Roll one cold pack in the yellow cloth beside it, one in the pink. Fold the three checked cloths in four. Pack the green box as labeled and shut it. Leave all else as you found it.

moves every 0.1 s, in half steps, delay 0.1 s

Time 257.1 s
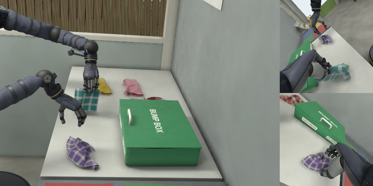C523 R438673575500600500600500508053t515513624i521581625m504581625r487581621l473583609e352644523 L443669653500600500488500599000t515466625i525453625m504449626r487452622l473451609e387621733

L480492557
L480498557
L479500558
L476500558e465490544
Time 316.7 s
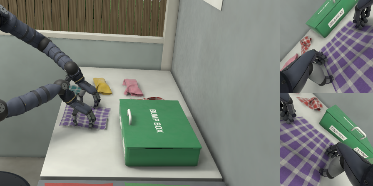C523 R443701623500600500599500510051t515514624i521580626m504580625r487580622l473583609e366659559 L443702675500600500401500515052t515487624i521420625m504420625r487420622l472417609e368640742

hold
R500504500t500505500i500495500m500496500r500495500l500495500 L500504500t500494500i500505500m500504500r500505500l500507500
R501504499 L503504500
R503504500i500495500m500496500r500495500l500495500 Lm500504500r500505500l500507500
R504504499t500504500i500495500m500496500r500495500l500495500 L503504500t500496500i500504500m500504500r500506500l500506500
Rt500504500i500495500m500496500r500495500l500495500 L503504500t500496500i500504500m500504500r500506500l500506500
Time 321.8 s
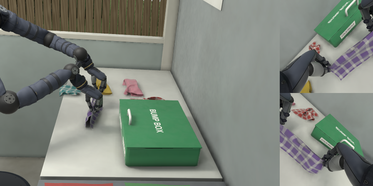C523 R456680622500600500599500513000t513539625i522551626m504552626r487547621l473549609e378649560 L456680676500600500401500513000t515460626i522446627m504449626r487453621l472451609e376632740

R531472500500500494500 L531470503
R531476500500500494500 L533474501500500494500
R533480499500500494500 L533480501500500494500
R527486499500500494500 L527488501501500496500
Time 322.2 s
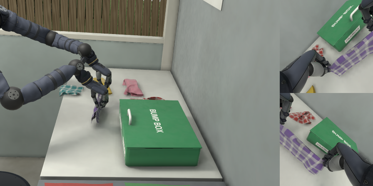C523 R463674622503600500599497514000t512539624i521551626m504552626r487547621l473549609e382646563 L462674676503600500401503513000t516460626i522446627m504449626r487453621l472451609e380630738

R521492499 L520490500501500496500
L510494499500500497500
R503498497
hold
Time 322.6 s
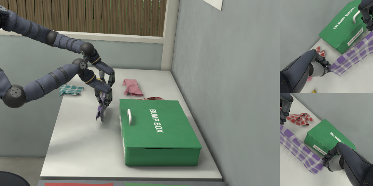C523 R467673622505600500599495514000t512539624i521551626m504552626r487547621l473549609e383644564 L466672676505600500401505513000t516460626i522446627m504449626r487453621l472451609e381629736

hold
R500500500
hold
hold
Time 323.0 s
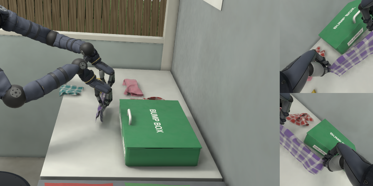C523 R467673622505600500599495513000t512539624i521551626m504552626r487547621l473549609e383644564 L466672676505600500401505513000t516460626i522446627m504449626r487453621l472451609e381629736

hold
hold
hold
hold
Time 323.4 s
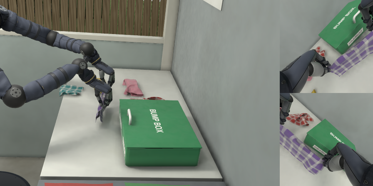C523 R467673622505600500599495513000t512539624i521551626m504552626r487547621l473549609e383644564 L466672676505600500401505513000t516460626i522446627m504449626r487453621l472451609e381629736

hold
hold
hold
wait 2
R496506499500500497500 L496506501500500497500
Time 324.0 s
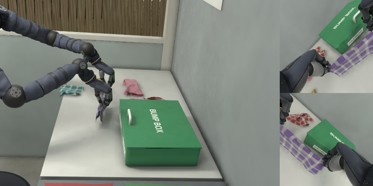C523 R467673622505600500599495513000t512539624i521551626m504552626r487547621l473549609e383644564 L466672676505600500401505513000t516460626i522446627m504449626r487453621l472451609e381629736

R492510500500500494500 L493512501500500494500e493502510
R486518500500500492500 L486518500500500492500
R482522499500500489500 L482520501500500489500
R475528497500500486500 L476526501500500486500
